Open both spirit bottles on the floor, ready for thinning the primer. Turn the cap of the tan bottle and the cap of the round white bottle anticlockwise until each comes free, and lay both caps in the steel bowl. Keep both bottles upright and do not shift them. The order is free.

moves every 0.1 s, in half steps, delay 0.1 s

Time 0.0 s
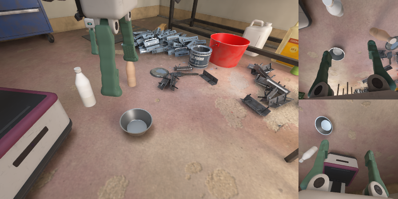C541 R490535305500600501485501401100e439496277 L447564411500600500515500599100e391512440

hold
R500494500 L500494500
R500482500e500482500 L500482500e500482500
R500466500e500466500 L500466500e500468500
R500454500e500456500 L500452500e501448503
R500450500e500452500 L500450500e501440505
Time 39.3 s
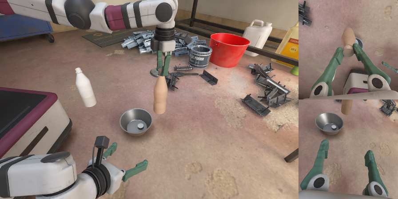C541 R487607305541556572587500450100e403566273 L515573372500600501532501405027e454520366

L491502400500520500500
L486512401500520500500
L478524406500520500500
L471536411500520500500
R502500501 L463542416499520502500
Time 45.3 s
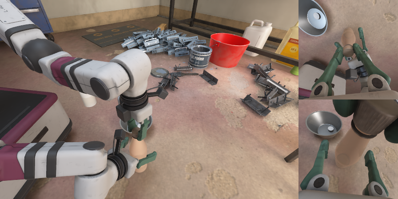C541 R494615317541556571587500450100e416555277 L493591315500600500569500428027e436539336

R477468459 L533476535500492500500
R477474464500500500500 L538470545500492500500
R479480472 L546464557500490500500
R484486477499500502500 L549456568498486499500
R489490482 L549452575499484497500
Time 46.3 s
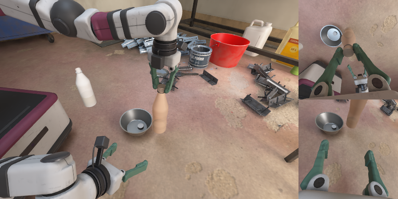C541 R487607305541557571587500450100e403566273 L513573350500600500585500447027e452521354

L507502603503480499500
L499514601503480499500
L493524600500482500500
L485532598500484500500
L476536593500486500500
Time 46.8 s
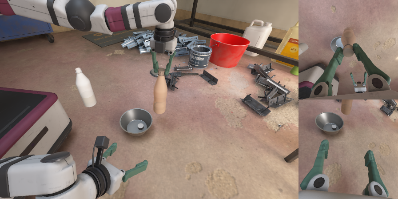C541 R487607305541557571587500450100e403566273 L514575379500600500593500464027e453523371

L468538590500488500500
L464536590500490500500
L458532589500492500500
L453526588500492500500
L450520589500492500500
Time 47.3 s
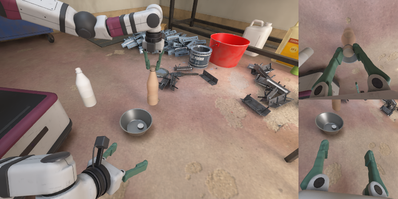C541 R487607305541557571587500450100e403566273 L505585404500600500597500475027e445535389

L450516589500492500500
L449514588500490500500
L445510586500490500500
L444506588502490501500
L444504588499488502500
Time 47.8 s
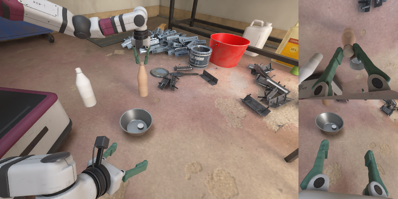C541 R487607305541557571587500450100e403566273 L490590429501600500599499483027e432540408

L444502585500486500500
L447500580500484500500
L453498570500484500500
L461500556502486501500
L474504536502492501500
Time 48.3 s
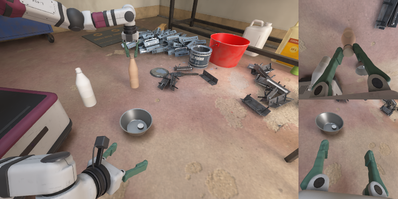C541 R487607305541557571587500450100e403566273 L475590452500600500600500497027e420536423

L487508518500496500500
L496510507
L499508502
hold
hold
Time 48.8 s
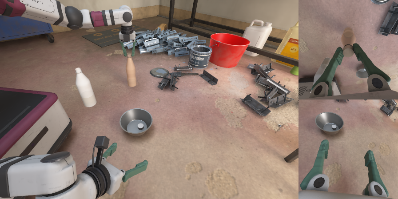C541 R487607305541557571587500450100e403566273 L471593457500600500600500501027e419536424

hold
hold
L498506499
L498512499
L498516499
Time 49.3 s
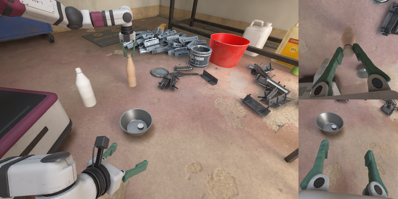C541 R487607305541557571587500450100e403566273 L471593457500600500600500501027e419536424

L497520498500492500500
L496522500500454500500
L496522500500414500500
L498522499500398500500
L498522499500394500500
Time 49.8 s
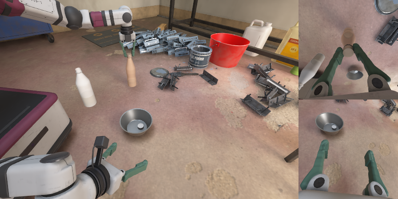C541 R486606305541556572587500450100e403565273 L471593457500600501594499534027e418536424

L498522499500394500500
L498522499500394500500
L497522501500394500500
L497522501500394500500
L497522501500394500500
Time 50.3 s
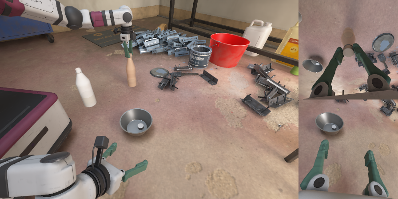C541 R487606305541556572587500450100e403565273 L471593457500600500522500598027e419536424

L497522501500394500500
L496522500502394501500
L497522498502394501500
L496522500499394502500
L496522500499394502500
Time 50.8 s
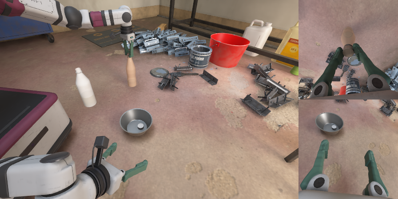C541 R487606305541556572587500450100e403566273 L471592457501600501429500570027e418536424

L497522498499392502500
L497522498499392502500
L496522500498394499500
L496522500498394499500
L497522498497394501500
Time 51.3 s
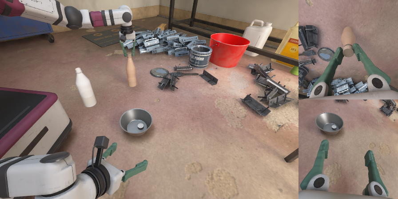C541 R487606305541556572587500450100e403566273 L471592457501600501403501477027e418536424

L497522498499394502500
L497522498500394500500
L497518498500402500500
L498506499498438499500
L500492500
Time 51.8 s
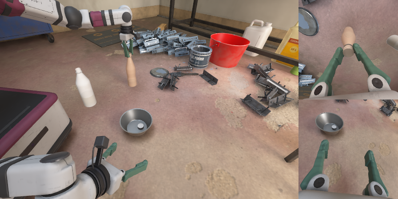C541 R487606305541556572587500450100e403566273 L471592457500600501465501406027e418536424

L502474501499496502500
L500460500
L500468500
L500484500
L500492500
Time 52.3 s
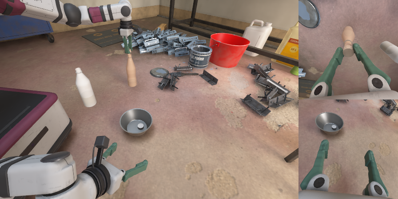C541 R487606305541557571587500450100e403566273 L471586457500600501474500403027e417533427

hold
hold
hold
L504498489501518498500
L508496475503538499500
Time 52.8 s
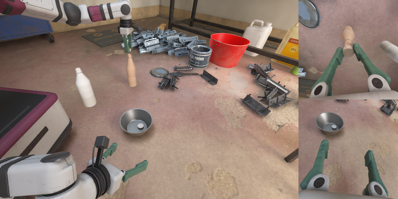C541 R487607305541557571587500450100e403566273 L471585457500600500474500403027e417533427

L508496458502556501500
L509502445501572503500
L511512430501586503500
L513526417500594504500
L512536408498596503500
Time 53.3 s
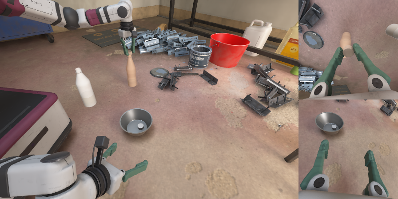C541 R487607305541557571587500450100e403566273 L474585444500600503424502435027e415538425

L511544402498596503500
L510548399498594503500
L510550395497590501500
L507552396496586500500
L507552396497584501500
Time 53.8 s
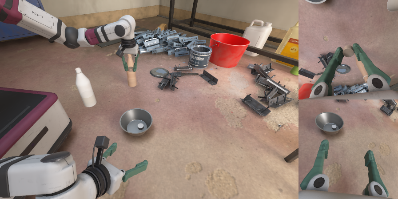C541 R487607305541557571587500450100e403566273 L477597416500600502402499521027e417554410

L507550396497582501500
L507550396500578500500
L506550395500578500500
L506548395500580500500
L504544401498578499500
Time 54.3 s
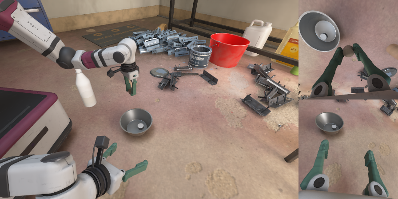C541 R487607305541557571587500450100e403566273 L479612387499600500446499584027e419565384

L504542410499570497500
L502532432499554497500
L501520454501538498500
L502510473500524500500
L502506485500512500500
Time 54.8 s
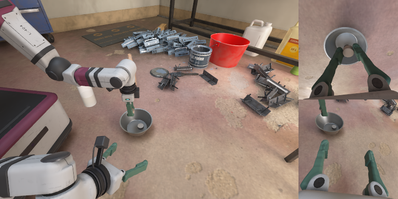C541 R487607305541557571587500450100e403566273 L480622365500600500501500600027e419566366

hold
L498500499500502500500
hold
hold
L500516500
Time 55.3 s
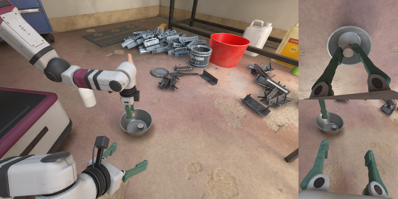C541 R487607305541557571587500450100e403566273 L480623363500600500508500600027e419566365

L500532500
L497546501
L497554501
L500558500
L501556498
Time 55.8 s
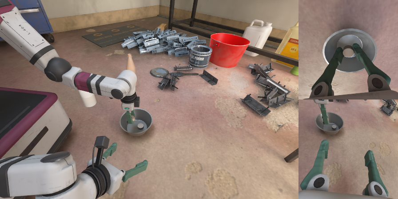C541 R487607305541557571587500450100e403566273 L480633363499600500508500600027e420565364

L501544498
L501528498499500497500
L500518500
L499510502500500500515
hold
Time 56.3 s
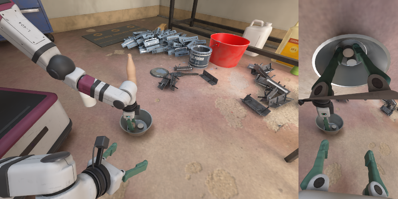C541 R487607305541557571587500450100e403566273 L480643363500600500508500600027e425562362

L500500500
hold
hold
hold
hold
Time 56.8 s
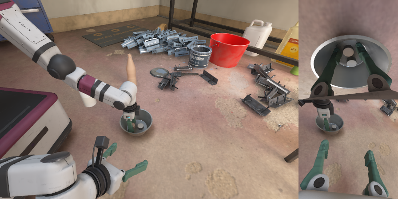C541 R487607305541557571587500450100e403566273 L480644363500600500508500600042e425561362

hold
L503484499
L503466499
L500448500
L497432501500500500538
L497420501
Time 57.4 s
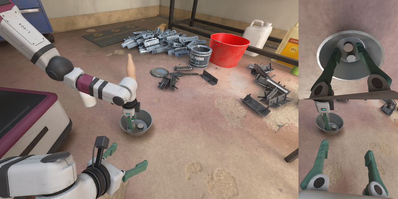C541 R487607305541557571587500450100e403566273 L480637363500600500508500600042e422564364

L500416500498500499500
L503414499499500495500
L504414500499500490500
L503430499499500490500
L500448500501500491500
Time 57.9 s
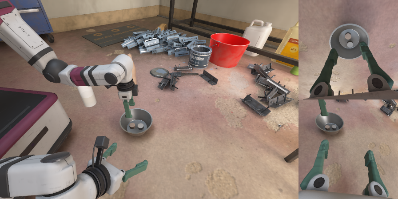C541 R487607305541557572587500450100e403566273 L481613363506600499507500600067e417567366

L499464502500500493500
L499474502
L500488500501500498500
L500496500
hold
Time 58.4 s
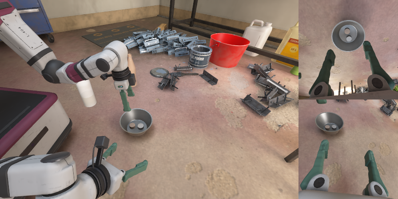C541 R487607305541557571587500450100e403566273 L481604363512599499507500600080e416568365

hold
hold
hold
hold
hold
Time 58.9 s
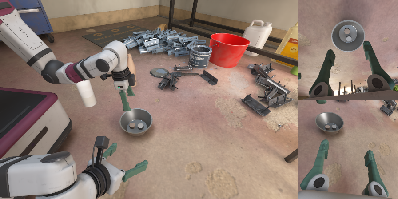C541 R487607305541557571587500450100e403566273 L480604363512599500507499600080e416568365

hold
hold
hold
hold
hold
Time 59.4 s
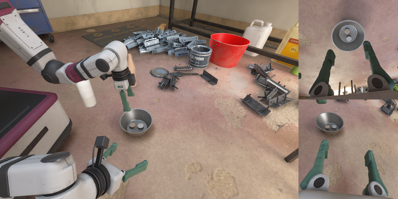C541 R487607305541557571587500450100e403566273 L480604363512599500507499600080e416568365

done
